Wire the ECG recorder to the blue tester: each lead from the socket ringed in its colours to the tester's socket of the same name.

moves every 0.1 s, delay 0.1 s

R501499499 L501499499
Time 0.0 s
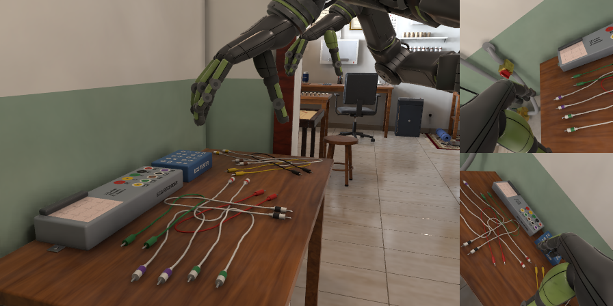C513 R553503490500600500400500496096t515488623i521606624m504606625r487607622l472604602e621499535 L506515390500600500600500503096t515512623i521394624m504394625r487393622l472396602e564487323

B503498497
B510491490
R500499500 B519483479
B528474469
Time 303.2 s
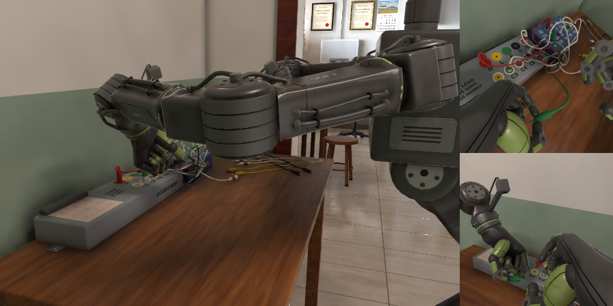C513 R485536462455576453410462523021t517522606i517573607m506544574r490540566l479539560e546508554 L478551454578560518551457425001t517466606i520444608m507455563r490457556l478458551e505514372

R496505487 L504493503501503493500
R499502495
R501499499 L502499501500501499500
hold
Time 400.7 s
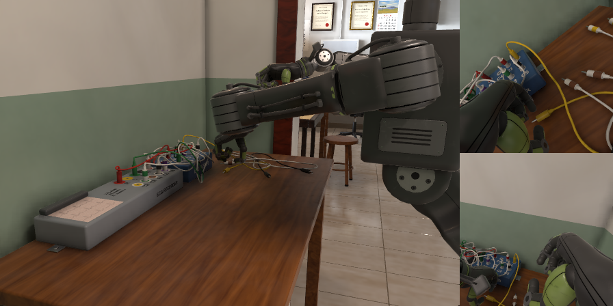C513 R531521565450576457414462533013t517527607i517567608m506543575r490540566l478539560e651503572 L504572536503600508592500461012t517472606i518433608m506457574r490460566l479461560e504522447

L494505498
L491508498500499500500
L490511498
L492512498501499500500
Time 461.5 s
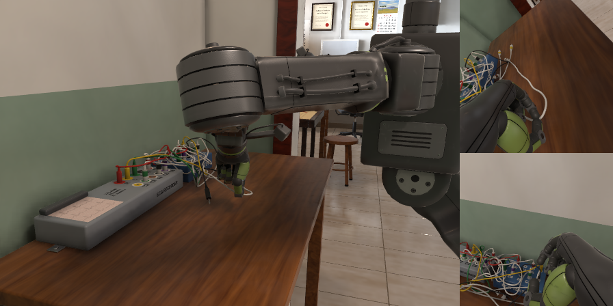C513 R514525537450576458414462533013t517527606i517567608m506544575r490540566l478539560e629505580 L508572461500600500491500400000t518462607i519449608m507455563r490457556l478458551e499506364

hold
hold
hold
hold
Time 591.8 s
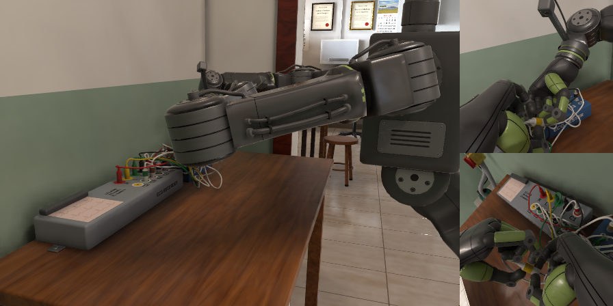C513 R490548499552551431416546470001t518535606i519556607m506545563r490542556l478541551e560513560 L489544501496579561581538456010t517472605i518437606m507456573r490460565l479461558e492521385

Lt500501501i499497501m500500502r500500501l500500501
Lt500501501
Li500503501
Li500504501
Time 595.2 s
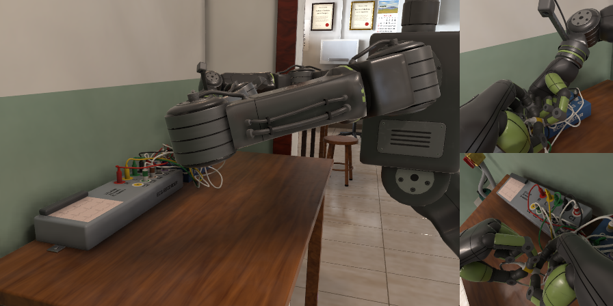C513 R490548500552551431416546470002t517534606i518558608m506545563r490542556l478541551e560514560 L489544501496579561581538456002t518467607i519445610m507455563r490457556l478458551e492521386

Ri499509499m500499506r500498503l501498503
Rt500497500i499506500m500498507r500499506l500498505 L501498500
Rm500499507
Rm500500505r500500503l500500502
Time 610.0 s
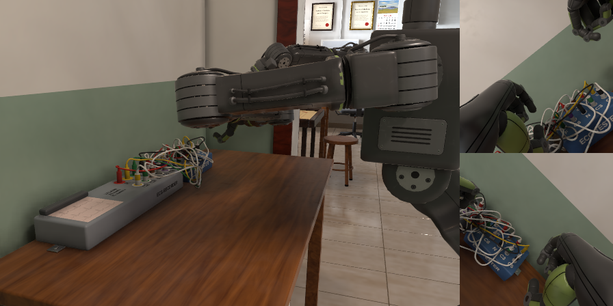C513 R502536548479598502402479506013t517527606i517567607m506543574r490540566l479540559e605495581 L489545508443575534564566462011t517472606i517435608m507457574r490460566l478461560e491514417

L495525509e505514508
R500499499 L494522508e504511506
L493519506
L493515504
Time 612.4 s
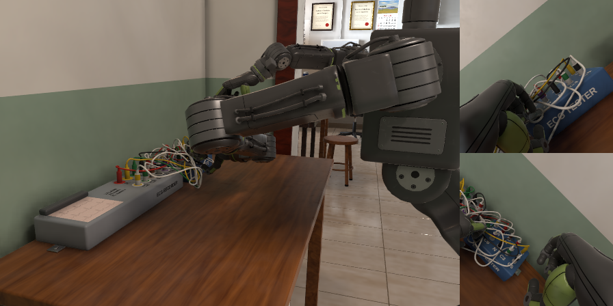C513 R502536548479598502402479506013t517527606i517567607m506543574r490540566l479540559e604495581 L480568516442574534564567462011t517472606i517435608m507457574r490460566l478461560e495526422

hold
hold
hold
Lt500495500i500505500
hold
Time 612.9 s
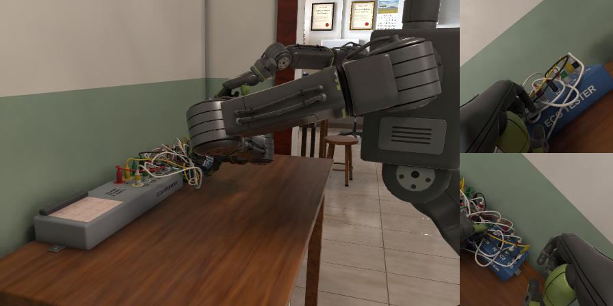C513 R502536548479598502402479506013t517527606i517567607m506543574r490540566l479540559e604495581 L479569517443574534564567462011t517472606i517435608m507457574r490460566l478461560e495526422

hold
Li501505500
L500499499t500499500
Lt500502500i500505500
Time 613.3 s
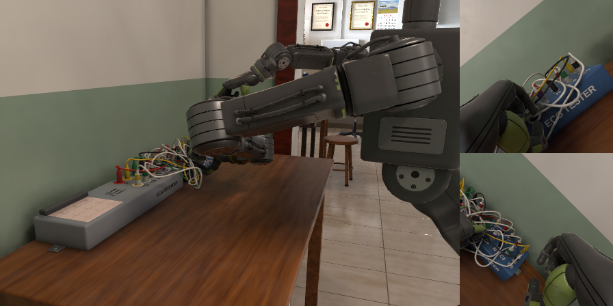C513 R502536548479598502402479506013t517527606i517567607m506543574r490540566l479540559e604495581 L479569517443574534564567462004t517467606i518440608m507457574r490460566l478461560e495526422

Lt500504500i500505500
Li500505500
Li501505499
Li501506499
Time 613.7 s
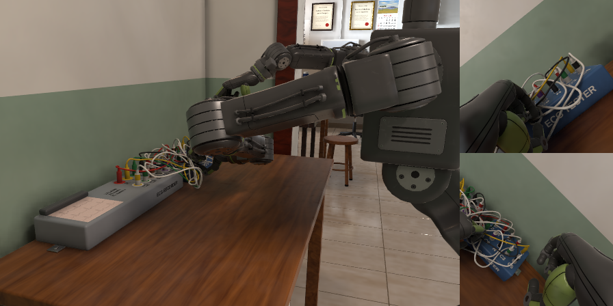C513 R502536548479598502402479506013t517527606i517567607m506543574r490540566l479540559e604495581 L479569517442574534564567462004t517470606i519445608m507457574r490460566l478461560e495526422

Li501505499
Li501505499
Lt500497499i500502498
Lt501493498i501505497m499500498r500500497l501500498
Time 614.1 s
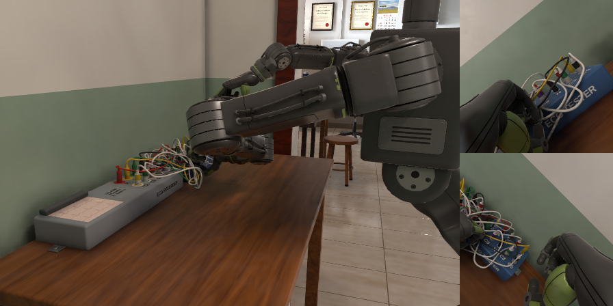C513 R502536548479598502402479506013t517527606i517567607m506543574r490540566l479540559e604495581 L479569517443574534564567462002t517470606i520450608m507457574r490460566l478461560e495526422

Lt500495500i500502499m499500500r500500499l501500500
Lt500496501
Lt500498499i500503499
Lt501493497i501507496m500499498r500500498l500500498
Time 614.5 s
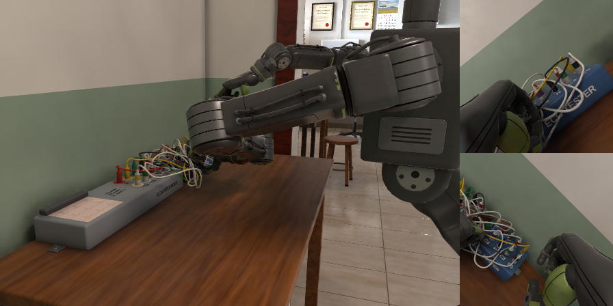C513 R502536548479598502402479506013t517527606i517567607m506543574r490540566l479540559e604495581 L479569517443574534564567462000t517466607i519451607m506457574r490460565l479461559e495526422

Lt501490494i502510493m500500497r500500497
Lt501489494m500500497l500500497
Lm500500497r500500497l501500497
Lm500500497r500500497
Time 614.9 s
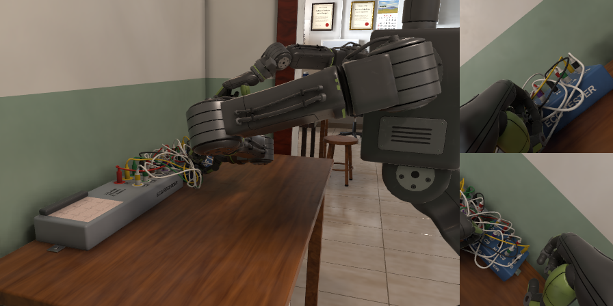C513 R502536548479598502402479506013t517527606i517567607m506543574r490540566l479540559e604495581 L479569517443574534564567462000t517465607i520453607m506457571r490460563l479461557e495526422

Lm500500497l500500498
Lm500500497r500500497l500500498
Lm500500497l500500498
Lm500500497r500499497l500499498
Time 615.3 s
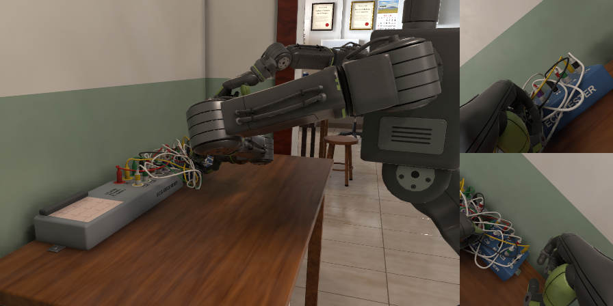C513 R502536548479598502402479506013t517527606i517567607m506543574r490540566l479540559e604495581 L479569517443574534564567462000t517465607i520453607m506456567r491460559l479460554e495526422

Lm500500497l500499498
Lm500499498
Lr499499499l500499499
Lm500499499
L502499498r499498499l500499499
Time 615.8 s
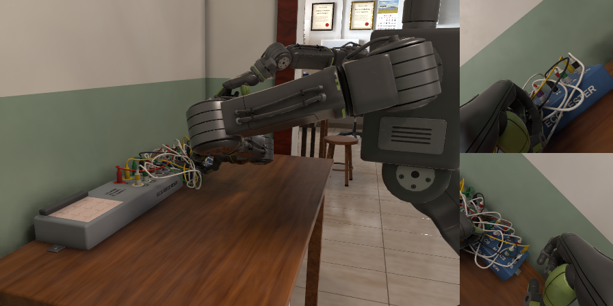C513 R502536548479598502402479506013t517527606i517567607m506543574r490540566l479540559e604495581 L479569517443574534564567462000t517465607i520453607m506456563r490459557l478459552e495526422

L503499497
L504499496
L505499496
L506499496
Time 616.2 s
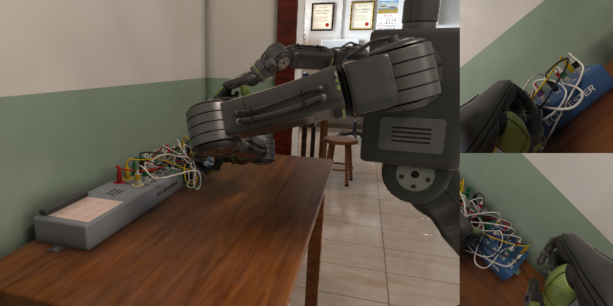C513 R502536548479598502402479506013t517527606i517567607m506543574r490540566l479540559e604495581 L480569516443574534564567462000t517465607i520453607m506455563r490457556l478458551e495526422

L506498496
L506498496
L506499496
L506499496
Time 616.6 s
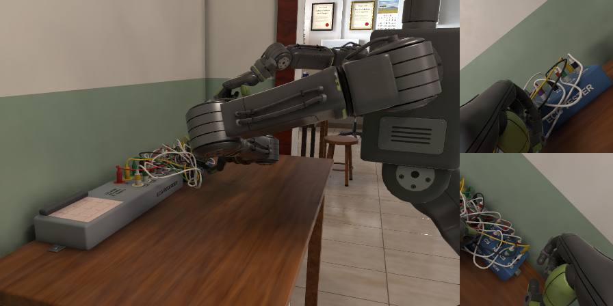C513 R502536548479598502402479506013t517527606i517567607m506543574r490540566l479540559e604495581 L482569515443574535564567462000t517465607i520453607m506455563r490457556l478458551e495527421

L506499496
L505499496
L505499496
L505498496e500499501
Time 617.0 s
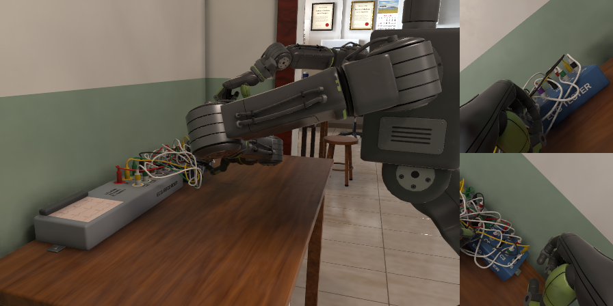C513 R502536548479598502402479506013t517527606i517567607m506543574r490540566l479540559e604495581 L485569513443574534564567462000t517465607i520453607m506455563r490457556l478458551e495528421

L504498497e499497501
L502498498
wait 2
L501499499
L502499498
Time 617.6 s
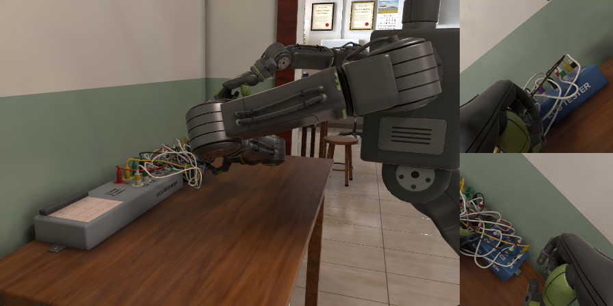C513 R502536548479598502402479506013t517527606i517567607m506543574r490540566l479540559e604495581 L486569513443574534564567462000t517465607i520453607m506455563r490457556l478458551e495527421

hold
L503499497
L505498496
L505498495
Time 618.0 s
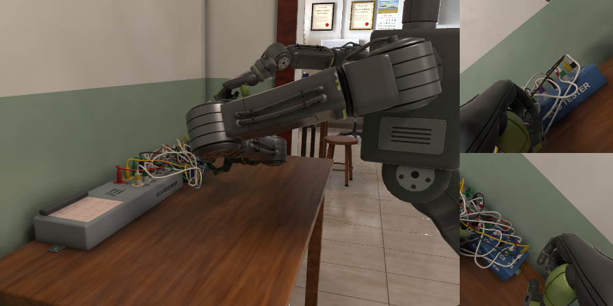C513 R502536548479598502402479506013t517527606i517567607m506543574r490540566l479540559e604495581 L487569512443574534564567462000t517465607i520453607m506455563r490457556l478458551e495527421

L505498495
L505499496
L505499496
L505498496
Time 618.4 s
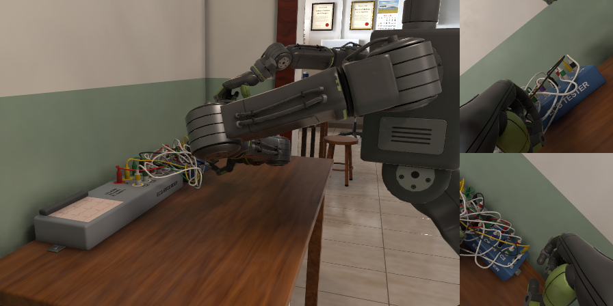C513 R502536548479598502402479506013t517527606i517567607m506543574r490540566l479540559e604495581 L489568511443574534564567462000t517465607i520453607m506455563r490457556l478458551e495528420

L504498496
hold
hold
R497499496501498500500 L501499499
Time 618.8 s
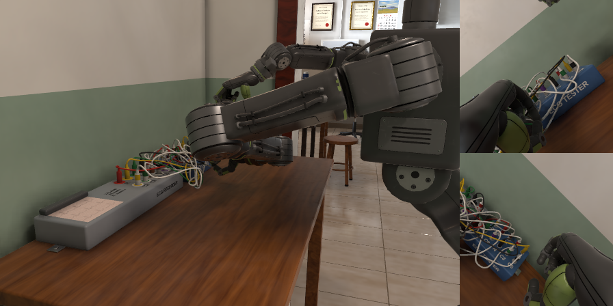C513 R502536548479598502402479506013t517527606i517567607m506543574r490540566l479540559e604495581 L490568510443574534564567462000t517465607i520453607m506455563r490457556l478458551e495528420

R493501491502496499500
R486503485503492498500
R480505479504489497500
R474506474504486497500e464496491
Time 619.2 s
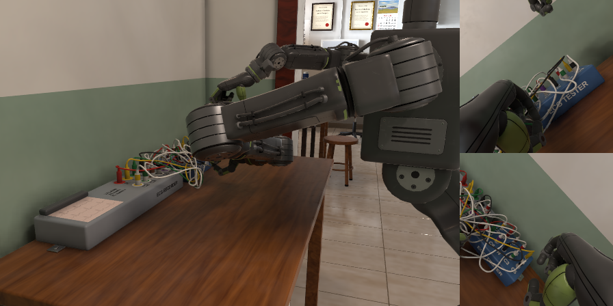C513 R498537544481598503402481497013t517527606i517567607m506543574r490540566l479540559e600495580 L490568510443574534564567462000t517465607i520453607m506455563r490457556l478458551e495528420

R471507471505484497500e461493488
R470507470506483497500e459495485
R470507470506484497500
R471508471505484497500
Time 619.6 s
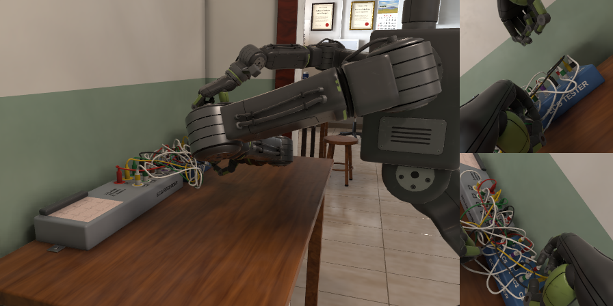C513 R485541532485599507405488473013t517527606i517567607m506543574r490540566l479540559e583493575 L490568510443574534564567462000t517465607i520453607m506455563r490457556l478458551e495528420

R473509472504485497500
R477510476504489498500
R481511480503492499500
R486514485
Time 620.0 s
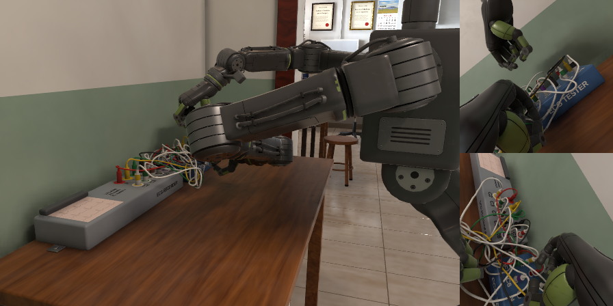C513 R474545521488599510411494454013t517527606i517567607m506543574r490540566l479540559e568494567 L490568510443574534564567462000t517465607i520453607m506455563r490457556l478458551e495528420

R490515489501498500500
R493514492
R494511493
R496508495e494502495
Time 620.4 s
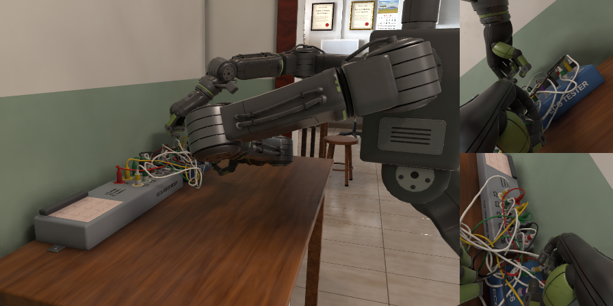C513 R469552517488599511413495451013t517527606i517567607m506543574r490540566l479540559e562498563 L490568510443574534564567462000t517465607i520453607m506455563r490457556l478458551e495528420

R498505497
R499501498
hold
hold
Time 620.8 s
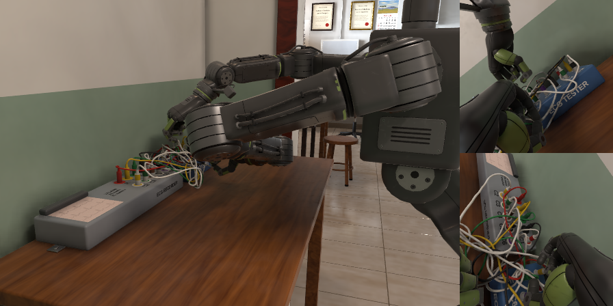C513 R468554516488599511413495451013t517527606i517567607m506543574r490540566l479540559e560498561 L490568510443574534564567462000t517465607i520453607m506455563r490457556l478458551e495528420

hold
hold
hold
R501498499
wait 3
R499503500
R498507500
R497513501499500500500
R495515502
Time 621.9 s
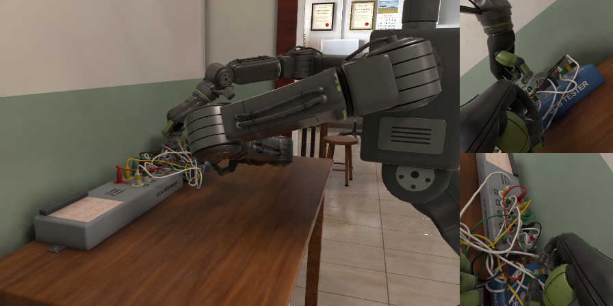C513 R468555516488599511413495452013t517527606i517567607m506543574r490540566l479540559e560499561 L490568510443574534564567462000t517465607i520453607m506455563r490457556l478458551e495528420

R495516503
R497514502
R499510501i500499500
R500505500
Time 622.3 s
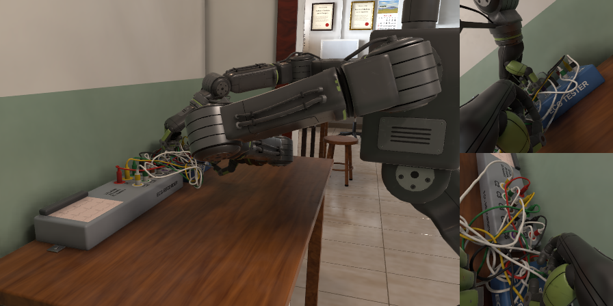C513 R466562517488599510413495452013t517527606i517567607m506543574r490540566l479540559e558504560 L490568510443574534564567462000t517465607i520453607m506455563r490457556l478458551e495528420

R500503500
Ri500500501
Rm499501502
hold
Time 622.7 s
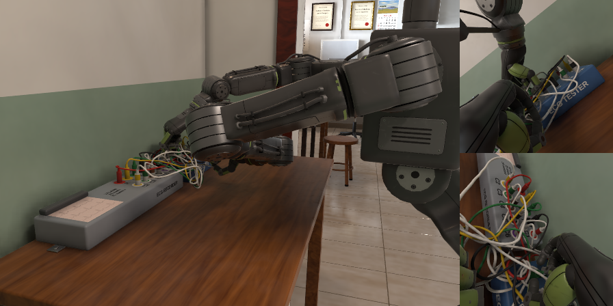C513 R465563518488599510413494451012t517527606i517566608m507543573r490540566l479540559e558505560 L490568510443574534564567462000t517465607i520453607m506455563r490457556l478458551e495528420

hold
Rt500505500i500494500
hold
Ri501494499m501500501
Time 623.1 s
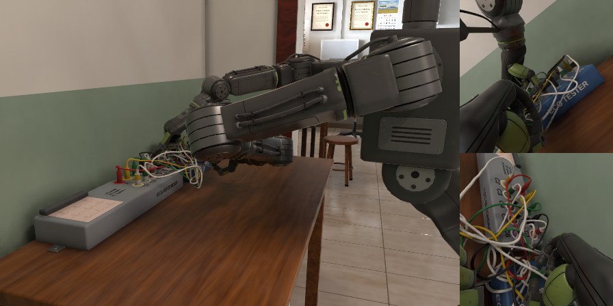C513 R465563518488599510413494451011t517528606i517565608m506543573r490540566l479540559e558505560 L490568510443574534564567462000t517465607i520453607m506455563r490457556l478458551e495528420

Ri501494499
Ri501494500m500500501
Rt500499500i500495500
Rt500497500i500495500
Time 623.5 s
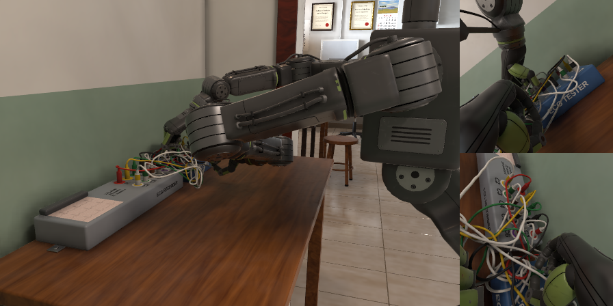C513 R465563518488599510413494452004t517532607i518558609m506543573r490540566l479540559e558505560 L490568510443574534564567462000t517465607i520453607m506455563r490457556l478458551e495528420

Ri501494499
Ri501494499
Rt500505499i501495497
Rt501513495i502488492m500501499r500500498l500500498
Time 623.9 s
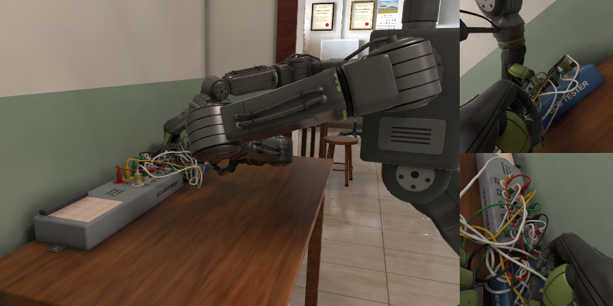C513 R465563518488599510413494452005t517529606i519556610m506543573r490540566l479540559e558505560 L490568510443574534564567462000t517465607i520453607m506455563r490457556l478458551e495528420

Rt502520490i504482486m500500497r500500497
Rt503520489i503480485l500500497
Rt503520488m500500497r500500497
Ri503480485m500500497r500500497l501501498
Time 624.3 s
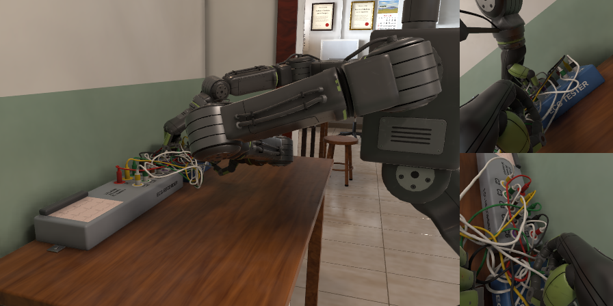C513 R465563517488599510413494452001t517533606i519555609m506543570r490540563l479540557e558505560 L490568510443574534564567462000t517465607i520453607m506455563r490457556l478458551e495528420

Rt503520488i504479485m500500497l501501498
Rm500500497r500500497l500501498
Rt503521487i505478484m500500497l500500498
Rm500500497r500501497l500500498
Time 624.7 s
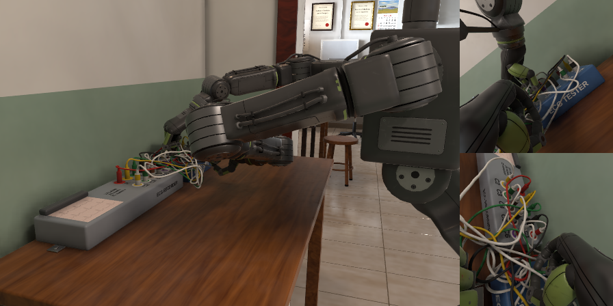C513 R465563517488599510413494452001t517534607i519556610m506544566r490540560l479541554e558504560 L490568510443574534564567462000t517465607i520453607m506455563r490457556l478458551e495528420

Rm500501497l500501498
Rr500501498l500501498
Rr500501499
hold
Rr499501499
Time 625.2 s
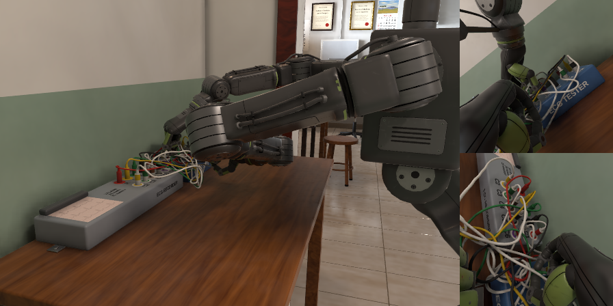C513 R465563517488599510413494451001t517534607i518556610m506545563r490542557l478542551e558504560 L490568510443574534564567462000t517465607i520453607m506455563r490457556l478458551e495528420

R502505500r499501499
R502508500
R502511500r500501499
R502514500
R502516500
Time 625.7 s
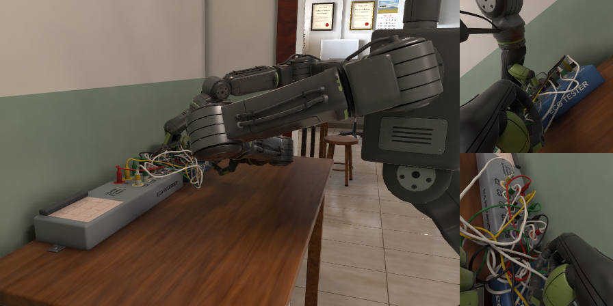C513 R465564517487599510413493452001t517534606i518556610m506545563r490543556l478542551e558505560 L490568510442574535564567462000t517465607i520453607m506455563r490457556l478458551e495528420

R502518501
R503519501
R503520501
R503521500
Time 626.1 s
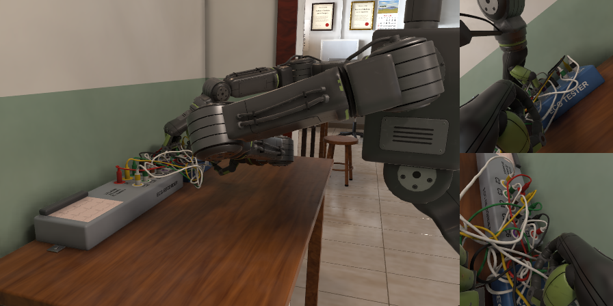C513 R465565517486599510413492452001t516534606i518556609m506545563r490543556l478542551e558506559 L490568510442574535564567462000t517465607i520453607m506455563r490457556l478458551e495528420

R503520500
hold
R503519500
hold
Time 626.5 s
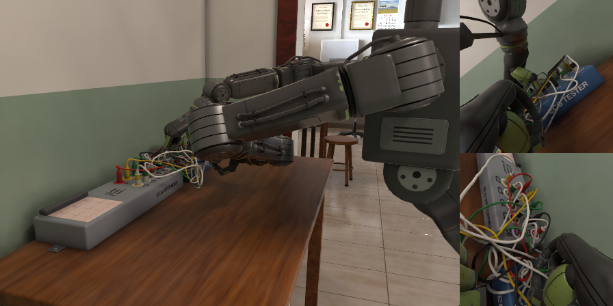C513 R465565517486599509413492452001t516534606i518556609m506545562r490543556l478542551e558506559 L490568510442574535564567462000t517465607i520453607m506455563r490457556l478458551e495528420

hold
Rt504520489
R504518500
hold
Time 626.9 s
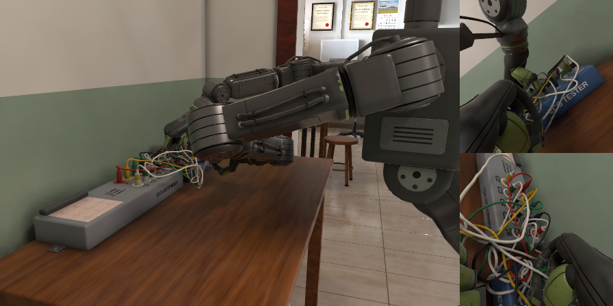C513 R465565518486599509413492452001t516534606i518556609m506545563r490543556l478542551e558507559 L490568510442574535564567462000t517465607i520453607m506455563r490457556l478458551e495528420

hold
hold
hold
hold
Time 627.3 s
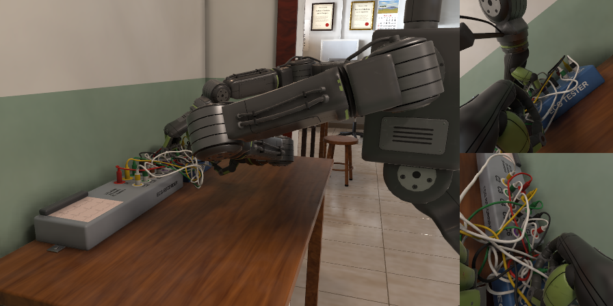C513 R465566518486599509413492452001t516534605i518556609m506545563r490543556l478542551e558507559 L490568510442574535564567462000t517465607i520453607m506455563r490457556l478458551e495528420

hold
hold
R503509499t503518490i505480486m500500501r500500501 Lt501491495i501506495m500500501l500500501
R503503499t502509496i502491492m500499505r500499502l500500501 Lt500499499i499495499m500499503r500501502l501502502
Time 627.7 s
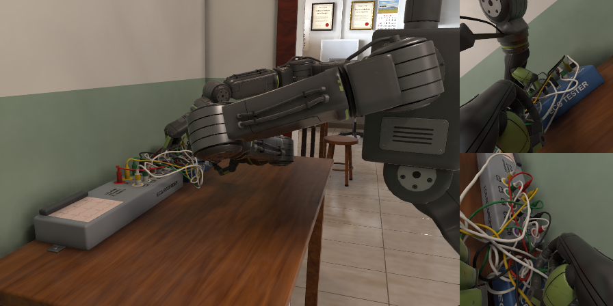C513 R465566518486599510413492452001t517534606i518556609m506545562r490543556l478542551e558507559 L490568510442574534564567462000t517465607i520453607m506455563r490457556l478458551e495528420

R502502499t501497498i500507497m500499506r500498505l501498505 Lt499508500i497481501m500500506r500502506l500501504
Rt500492499i498514498m500499510r500498508l501498507 Lt499513500i497477501m500501506r501503507l500502505
Rt500488501i499514499m500500511r500499507l501498506 Lt500513501i498480501m500501505r500501507l500501504
R502500499t500488502i499512500m500502511l500499504 Lt500508501i499491500m500500505
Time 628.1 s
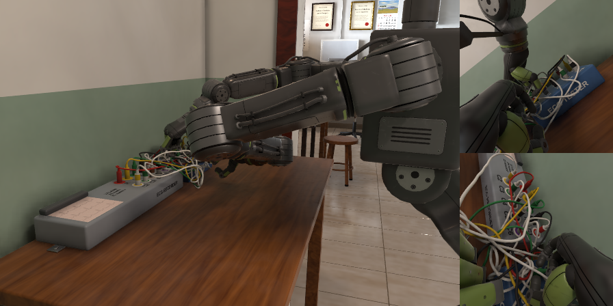C513 R465566518488599510413494452009t517530605i517566607m506542568r490540563l479540557e558506560 L490568510443574534564567462015t516474606i517433607m506456569r490460562l478460556e495528420

R501500499t500491502i499507500m500501507r500500502l500500502 Lt500503500m500501505r500500502l501500502
R500500499m500502507l500500501 Lr500500501
R499499499t500503499i500497499m500502503 L500499499r500500501l501500502
R500498498t501513497i502488497m500502499r500500498l500500498 L502497498
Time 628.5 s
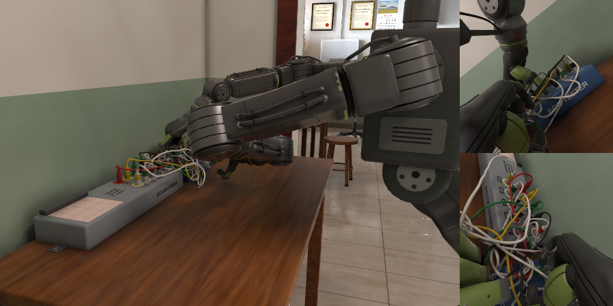C513 R466565518488599510413494452024t517519607i516575607m507542573r490540565l479539560e559506560 L490568510443574534564567462022t517479606i517427607m506457574r490460565l479461558e495528420

R500496498t501520494i503482494m500500497r500500497l501500497 L504495497
R500494498t502518494i503484493r500500498l501500498 L505493496l500500501
R500492497t500505499i500496499 L506491495
R501489497t499489505i498511506m500500502r500500502l500500502 L508490495e498494500
